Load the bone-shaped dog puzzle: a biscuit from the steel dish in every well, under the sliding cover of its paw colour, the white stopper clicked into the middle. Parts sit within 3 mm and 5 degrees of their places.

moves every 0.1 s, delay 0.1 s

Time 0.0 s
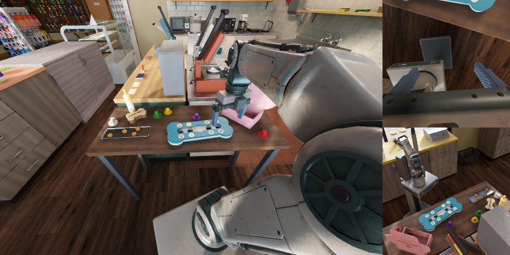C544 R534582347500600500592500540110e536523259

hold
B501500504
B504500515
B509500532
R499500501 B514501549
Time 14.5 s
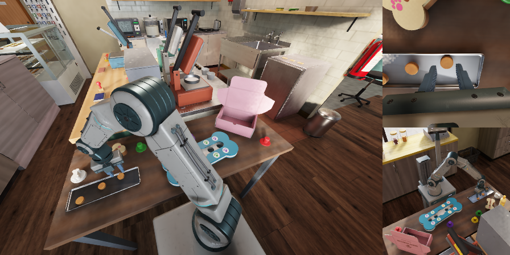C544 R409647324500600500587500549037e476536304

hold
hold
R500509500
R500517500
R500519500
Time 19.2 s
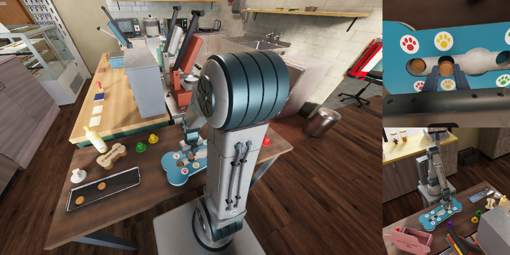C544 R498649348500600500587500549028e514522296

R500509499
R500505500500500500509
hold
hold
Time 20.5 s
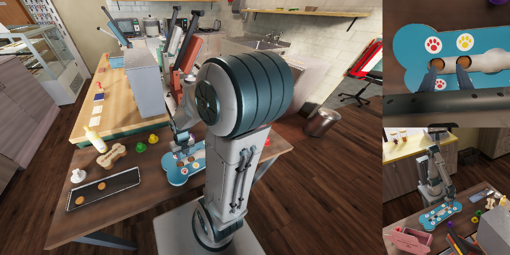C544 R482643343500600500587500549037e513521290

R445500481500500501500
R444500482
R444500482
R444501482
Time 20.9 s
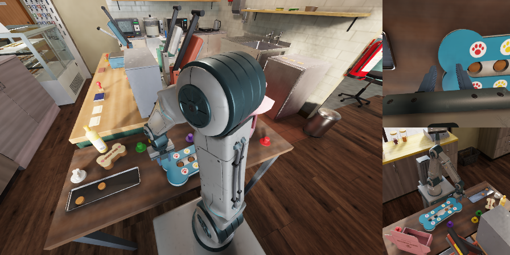C544 R459642335500600500587500549037e506523293

R445500482
R445500482
R444500482
R444501482
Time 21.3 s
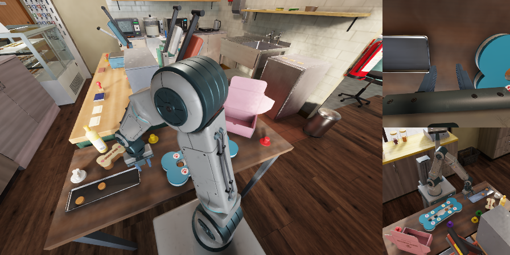C544 R436642327500600500587500549037e495526298

R444500482
R445500482
R445500482
R445501482
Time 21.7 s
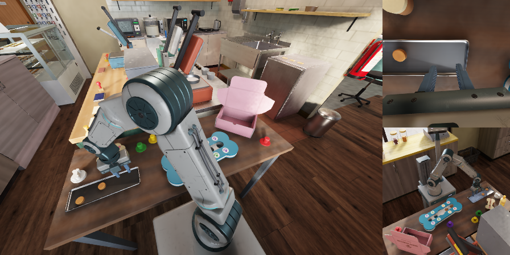C544 R413643319500600500587500549037e482532301

R447503483
R451505484
R463510488
R477513492
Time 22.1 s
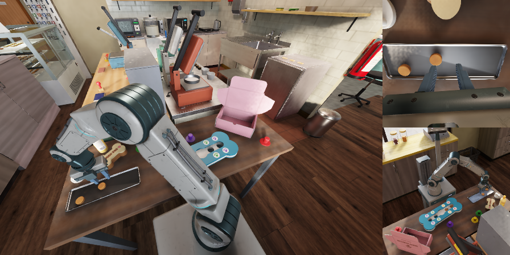C544 R394645313500600500587500549037e468540301

R490509496
hold
hold
R501500501
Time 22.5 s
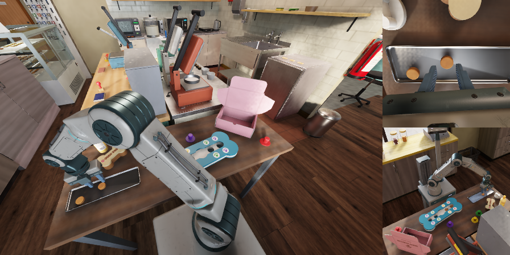C544 R391647312500600500587501549037e465542301

hold
hold
R501509500
R501517500
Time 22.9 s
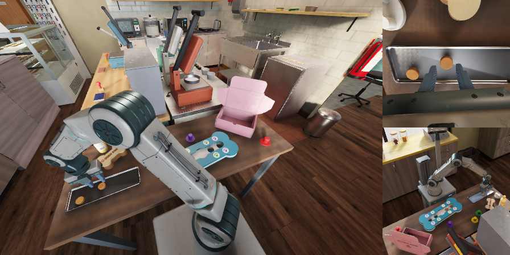C544 R391648312499600500587501549037e465542302

R500519500
R500514500
R500509500
R500505500
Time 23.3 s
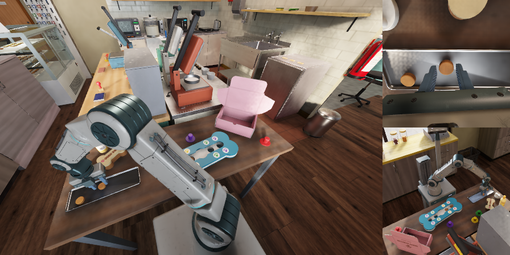C544 R391655312500600500587501549037e462544302

R500503500
hold
hold
R500499500500500500497
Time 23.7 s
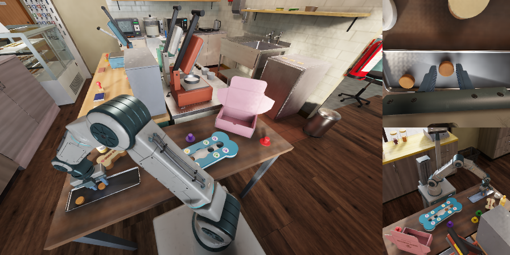C544 R391655312499600500587501549037e462545302

hold
R500500500500500500497
hold
R500500500500500500497
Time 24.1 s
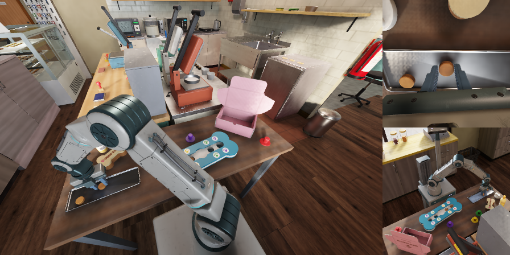C544 R391655312500600500587501549031e462545302

hold
R501500500500500500497
hold
R501497500
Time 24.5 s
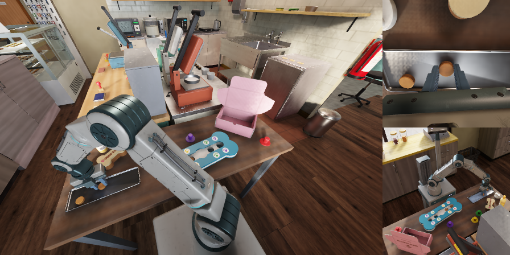C544 R391655312500600500587501549028e462545302

R501485501
R504472502
R518465507
R534468513
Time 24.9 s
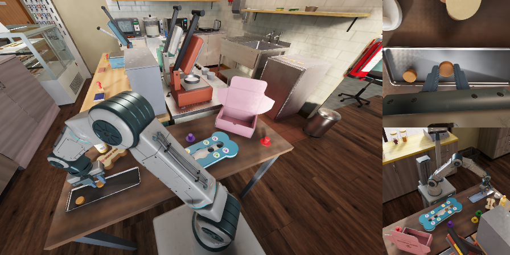C544 R394646313499600500587501549028e468540301

R548479518
R553490520
R555498520
R555500521
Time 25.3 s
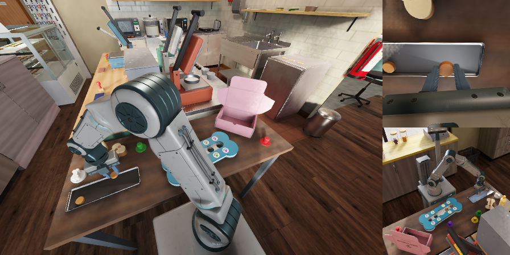C544 R414641321499600500587501549028e483531300

R556500521
R556500521
R556500521
R556500521
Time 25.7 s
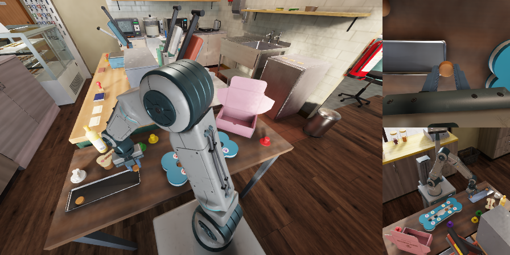C544 R437641330499600500587501549028e497525297

R555499521
R555499520
R555500521
R555500521
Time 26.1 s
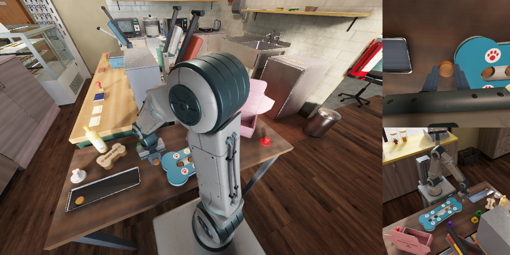C544 R460641339499600500587501549028e507522293

R555500521
R556500521
R556500521
R555500521
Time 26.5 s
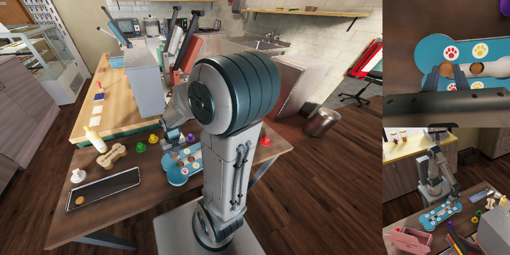C544 R483641348499600500587501549028e513521291

R555500521
R555500521
R556500521
R555500521
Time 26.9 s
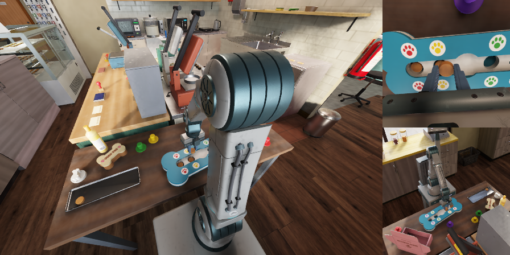C544 R505641356499600500587501549028e517522293

R551502520
R546504518
R534507513
R522509508
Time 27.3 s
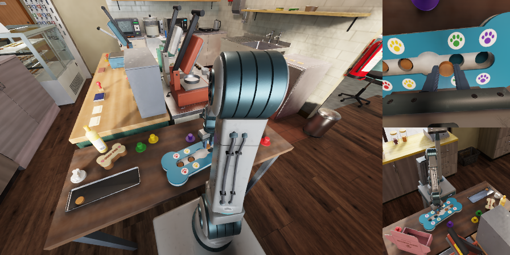C544 R524642364499600500587501549028e519523300

R511507504
hold
R500500500
hold
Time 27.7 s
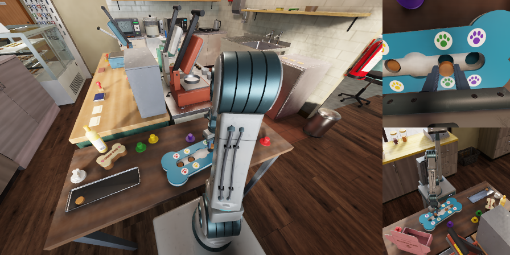C544 R527644365500600500587500549028e520524302

hold
hold
R500510500
R499519501
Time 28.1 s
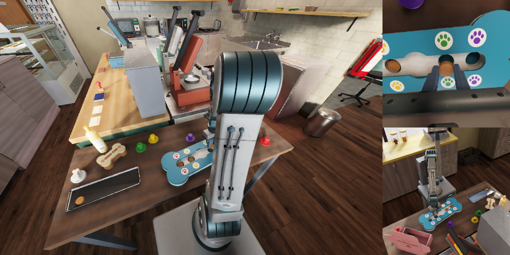C544 R527645365500600500587500549028e520524304

R499521501
R500516500
R500510499
R500505500500500500509
